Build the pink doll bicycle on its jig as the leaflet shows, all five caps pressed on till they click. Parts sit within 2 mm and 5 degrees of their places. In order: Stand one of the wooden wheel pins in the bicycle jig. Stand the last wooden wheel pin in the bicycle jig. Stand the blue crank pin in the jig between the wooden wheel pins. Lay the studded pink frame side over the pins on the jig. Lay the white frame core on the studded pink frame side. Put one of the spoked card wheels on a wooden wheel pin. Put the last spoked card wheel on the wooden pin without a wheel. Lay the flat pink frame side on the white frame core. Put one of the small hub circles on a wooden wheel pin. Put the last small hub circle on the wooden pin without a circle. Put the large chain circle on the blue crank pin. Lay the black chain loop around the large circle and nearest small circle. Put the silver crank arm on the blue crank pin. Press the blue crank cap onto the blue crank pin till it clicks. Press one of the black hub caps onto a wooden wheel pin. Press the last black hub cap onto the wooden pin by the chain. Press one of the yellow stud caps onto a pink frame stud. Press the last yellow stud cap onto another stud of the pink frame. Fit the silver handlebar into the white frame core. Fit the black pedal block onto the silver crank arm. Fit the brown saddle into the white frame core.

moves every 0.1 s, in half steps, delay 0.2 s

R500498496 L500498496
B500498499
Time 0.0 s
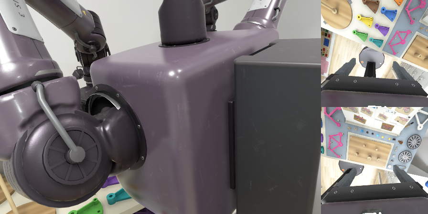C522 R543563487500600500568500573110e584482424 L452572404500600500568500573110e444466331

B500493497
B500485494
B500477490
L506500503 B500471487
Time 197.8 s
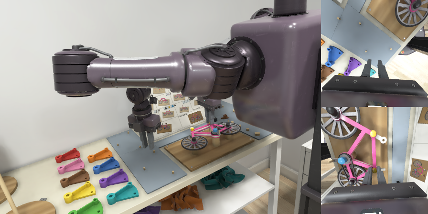C522 R541625495500600500452500588013e606523509 L474614438500600500585500448019e453523371

R502508500
R502510500
hold
hold
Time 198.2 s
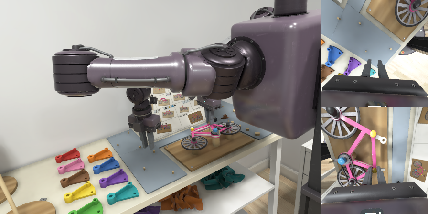C522 R541625495500600500452500588013e606522508 L474614438500600500585500448019e453523371

R502504500
R504498500
R504496500
hold
hold
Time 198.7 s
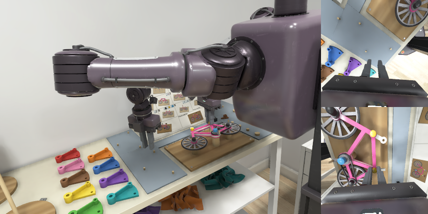C522 R541625495500600500452500588013e606522509 L474614438501600500585500448019e453523371

hold
hold
R502500500500500500510
hold
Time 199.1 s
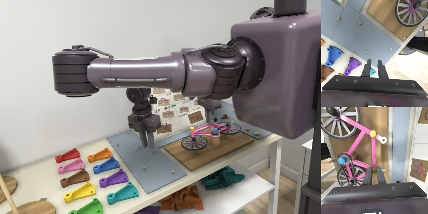C522 R541625495500600500452500588013e606522509 L474614438500600500585500448019e453523371

hold
hold
hold
hold
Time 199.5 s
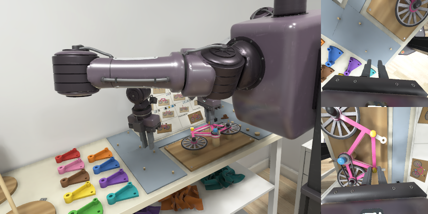C522 R541625495500600500452500588023e606522508 L474614438500600500585500448019e453523371

R502496500
R502484500
R502470502
R506458521498506504500
R511454545495512509500
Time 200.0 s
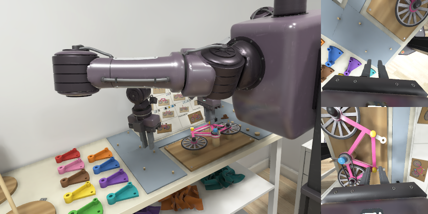C522 R541623495500600500452500588023e607520508 L474614438500600500585500448019e453523371

R516466573493518511500
R521484594493520513500
R522496602494520515500e551506504
R520498602496522517500
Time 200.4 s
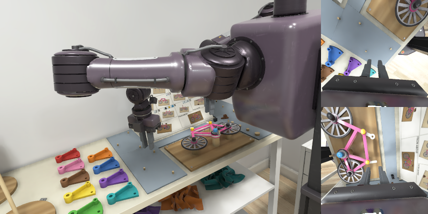C522 R543615508493600497461500592023e619519510 L474614438500600500585500448019e453523371

R520496602496522517500
R522498602496522515500
R522500602497518512500
R522498602499512510500
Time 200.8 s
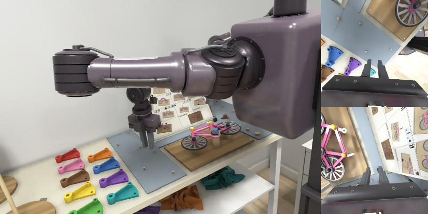C522 R547614531481598495477501597023e628522510 L474614438500600500585500448019e453523371

R521502598501506506500
R521506592
R516512571
R511518543
